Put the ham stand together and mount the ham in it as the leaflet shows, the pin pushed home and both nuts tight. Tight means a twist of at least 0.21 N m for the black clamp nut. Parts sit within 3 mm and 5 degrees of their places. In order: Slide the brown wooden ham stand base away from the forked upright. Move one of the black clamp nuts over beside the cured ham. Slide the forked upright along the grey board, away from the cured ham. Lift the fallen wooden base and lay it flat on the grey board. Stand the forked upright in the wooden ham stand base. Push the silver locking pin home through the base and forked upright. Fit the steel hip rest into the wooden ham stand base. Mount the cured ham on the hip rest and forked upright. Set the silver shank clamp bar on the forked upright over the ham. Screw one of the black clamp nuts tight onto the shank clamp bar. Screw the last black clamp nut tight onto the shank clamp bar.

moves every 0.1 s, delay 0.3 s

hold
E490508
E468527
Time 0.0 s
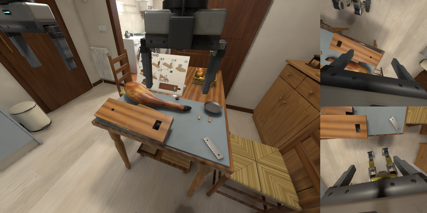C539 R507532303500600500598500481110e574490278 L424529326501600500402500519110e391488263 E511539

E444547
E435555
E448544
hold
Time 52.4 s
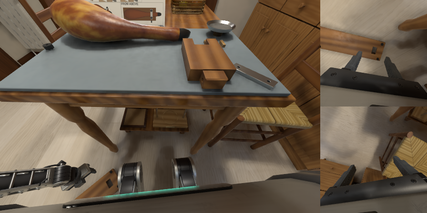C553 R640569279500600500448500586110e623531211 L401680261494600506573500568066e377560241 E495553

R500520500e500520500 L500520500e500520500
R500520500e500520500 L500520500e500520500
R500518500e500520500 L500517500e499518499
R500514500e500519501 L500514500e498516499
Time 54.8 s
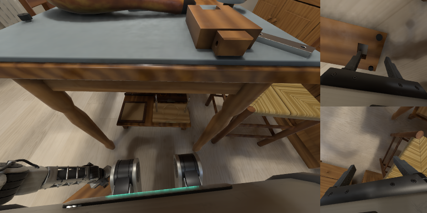C553 R640567279500600500448500586110e623531211 L419707262500600500574500567066e398584250 E495553

L500505500500499499500
L500511500
L500514499
L500514499
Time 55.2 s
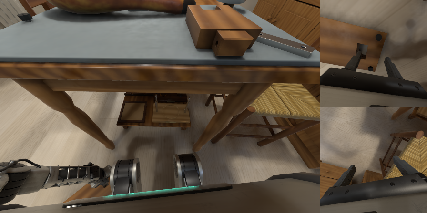C553 R640567279500600500448500586110e623531211 L419708263500600500574500567066e399584251 E495553

L500515498
L500515499
L500513500
L499511502
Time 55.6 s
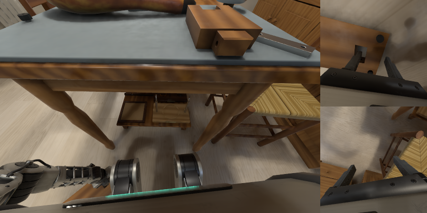C553 R640567279500600500448500586110e623531211 L419714262500600500574500568066e405588251 E495553

L499508501
L500505502
L500503500
hold
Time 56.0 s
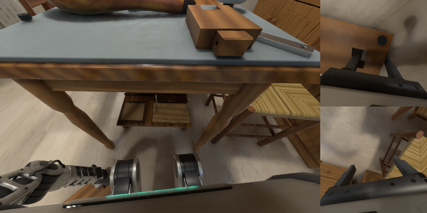C553 R640567279500600500448500586110e623531211 L419719262500600500574499567066e413592253 E495553

hold
L500500500500500500460
L500500500500500500460
L500500500500500500460
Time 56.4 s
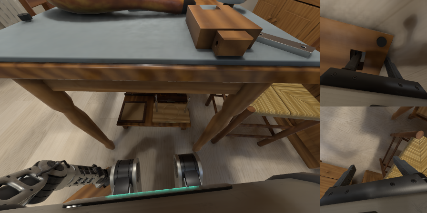C553 R640567279500600500448500586110e623531211 L419720262500600500574500568066e416593253 E495553

L500500500500500500490
L500500500500500500490
L500500500500500500490
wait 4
L498495500500499499500
L497488501502499497500
L495476503504498495500
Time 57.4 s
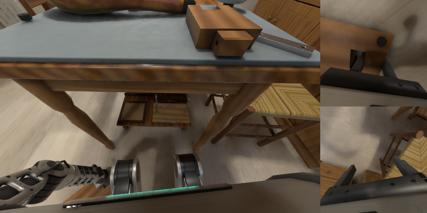C553 R640567279500600500448500586110e623531211 L419720262500600500574500567044e416593253 E495553

L492467506506497493500
L490463509507496492500
L491463509507496492500
L492464508507496493500
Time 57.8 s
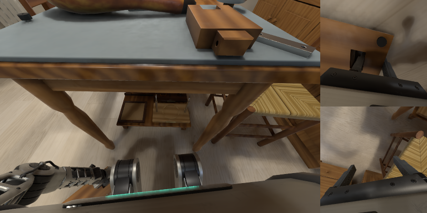C553 R640567279500600500448500586110e624531211 L418716263503600503573495568044e407590250 E495553

L493464507507496492500
L493461507507496492500
L494460507507497492500
L493462507507497492500
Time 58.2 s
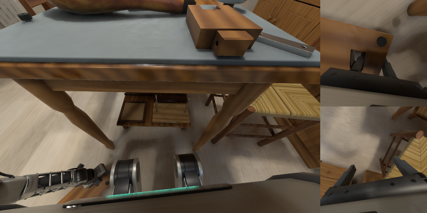C553 R640567279500600500448500586110e624531211 L414701266513598514569481570044e390578241 E495553

L492463507507496493500
L492463506507496493500
L491463506508497493500
L490463505508496493500
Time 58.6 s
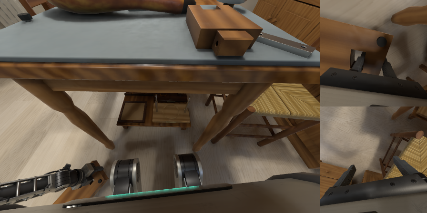C553 R640567279500600500448500586110e624531211 L409685268522594525563466570044e380566233 E495553

L491463505508496493500
L491464504509497492500
L489464503509497493500
L490464503509496493500
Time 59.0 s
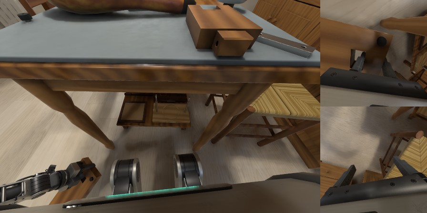C553 R640567279500600500448500586110e624531211 L405670270530588538555452568044e374555224 E495553

L489464503510496493500
L488465502510496493500
L488466502510497493500
L489469501510497493500
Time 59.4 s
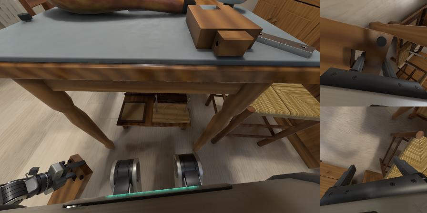C553 R640567279500600500448500586110e624531211 L400655271536578551545438564044e372545218 E495553

L489470500510497493500
L489472499510496493500
L488473498510496493500
L489474498511496493500
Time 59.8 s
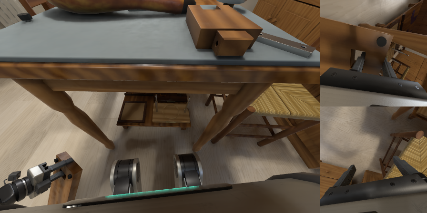C553 R640567279500600500448500586110e623531211 L395642271541566564535425555044e370535220 E495553

L490475497511496494500
L490477496511496494500
L490479496511496494500
L490481496511496494500
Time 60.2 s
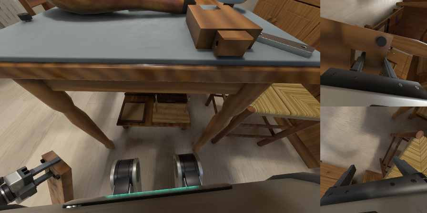C553 R640567279500600500448500586110e624531211 L391631270542551575525414545044e370531222 E495553

L491483495512496494500
L492484494512497495500
L493483494512496495500
L493482494511496495500
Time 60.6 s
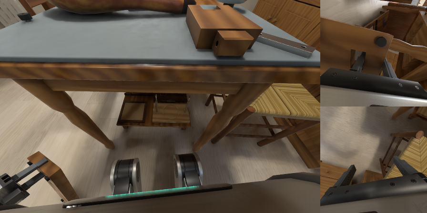C553 R640567279500600500448500586110e624531211 L387623268541535584515406532044e370531221 E495553

R500501500 L494482492509496496500
L494480492509496496500
L495480493509497497500
L497484495506498498500
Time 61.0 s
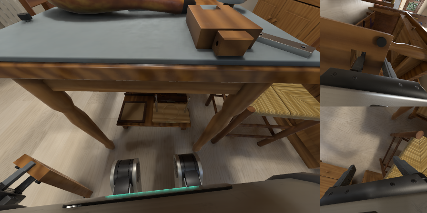C553 R640567279500600500448500586110e624531211 L384617265538515591506401514044e371536218 E495553

L499488497504499498500
L500492498
L500495500502500499500
hold
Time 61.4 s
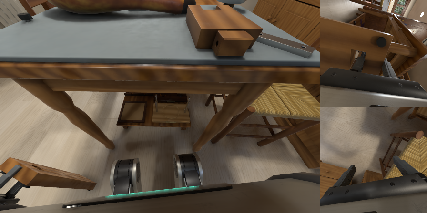C553 R640567279500600500448500586110e624531211 L382610262534502594501400502044e371537217 E495553

hold
hold
L500496500502500499500
R500500500
